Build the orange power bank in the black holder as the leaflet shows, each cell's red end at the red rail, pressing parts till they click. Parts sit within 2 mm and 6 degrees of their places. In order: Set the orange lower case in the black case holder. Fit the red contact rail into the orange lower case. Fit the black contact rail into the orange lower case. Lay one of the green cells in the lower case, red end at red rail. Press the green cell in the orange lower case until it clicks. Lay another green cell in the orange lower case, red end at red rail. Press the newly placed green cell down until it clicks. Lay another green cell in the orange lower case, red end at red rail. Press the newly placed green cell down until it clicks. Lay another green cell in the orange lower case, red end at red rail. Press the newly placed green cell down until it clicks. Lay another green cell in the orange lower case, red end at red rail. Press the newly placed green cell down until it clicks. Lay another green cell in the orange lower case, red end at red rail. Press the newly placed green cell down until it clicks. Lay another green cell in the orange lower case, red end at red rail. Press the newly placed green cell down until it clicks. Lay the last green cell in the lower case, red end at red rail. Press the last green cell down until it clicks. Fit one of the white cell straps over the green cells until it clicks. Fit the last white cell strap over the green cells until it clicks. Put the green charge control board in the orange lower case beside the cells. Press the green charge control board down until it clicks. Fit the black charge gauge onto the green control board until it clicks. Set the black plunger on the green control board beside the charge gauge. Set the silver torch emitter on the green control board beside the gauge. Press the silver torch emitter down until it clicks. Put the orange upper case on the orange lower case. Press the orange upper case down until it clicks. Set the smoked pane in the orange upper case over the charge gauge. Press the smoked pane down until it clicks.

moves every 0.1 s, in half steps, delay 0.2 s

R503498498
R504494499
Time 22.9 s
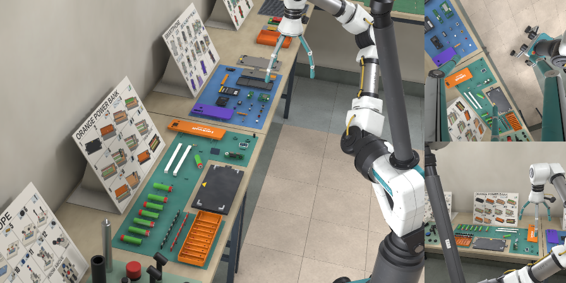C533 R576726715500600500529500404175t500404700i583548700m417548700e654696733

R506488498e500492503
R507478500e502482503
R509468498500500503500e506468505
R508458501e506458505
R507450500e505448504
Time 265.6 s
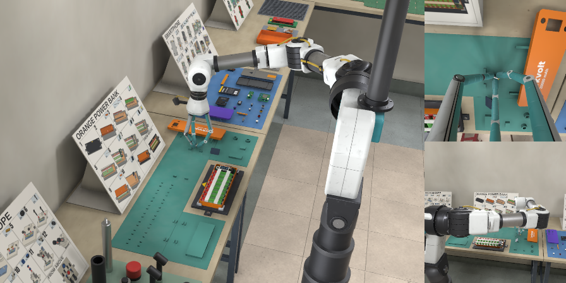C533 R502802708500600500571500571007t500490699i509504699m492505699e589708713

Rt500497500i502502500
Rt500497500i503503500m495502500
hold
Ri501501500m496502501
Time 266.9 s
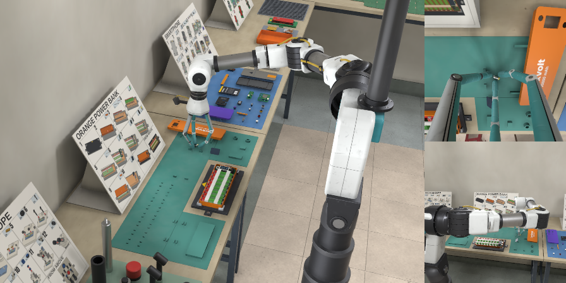C533 R502802708500600500571500570016t500485699i513507699m488507699e589708713

R515470514462490529500m498501500
R521480524455488537500
R522486529452486539500
R525494534451488542500
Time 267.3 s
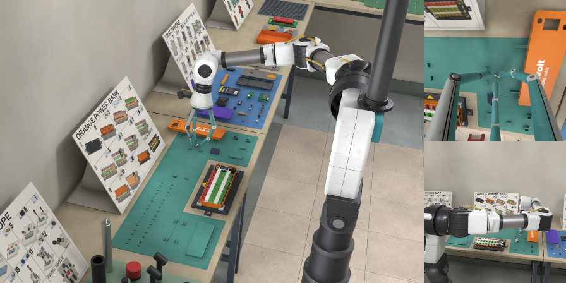C533 R503798709488598482566521572023t500482699i515509699m484510700e600707716

R524500532453488543500i500500501
R523504530457490540500
R519506526464492535500
R513508518472494529500
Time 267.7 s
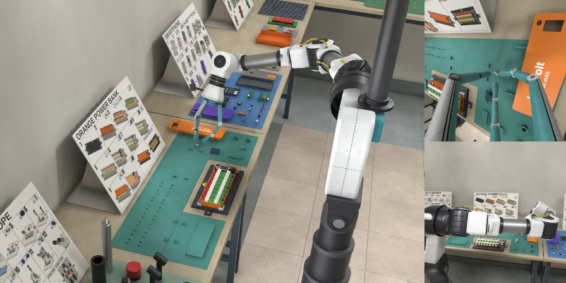C533 R505796713469583454552555565024t500482699i516509700m484509700e610711716

R509510508481496522500
R506506501490498513500
hold
R502498496
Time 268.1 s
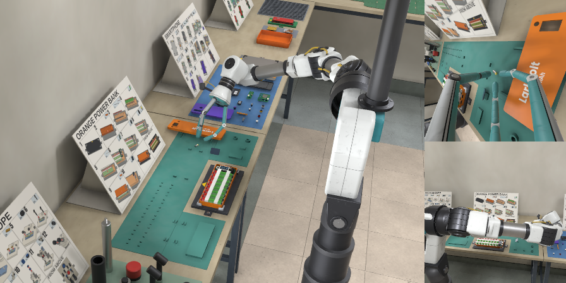C533 R507797715459568440539573556024t500482699i516509700m484509700e610717714

hold
R500498497500500500500
hold
hold
R502496496
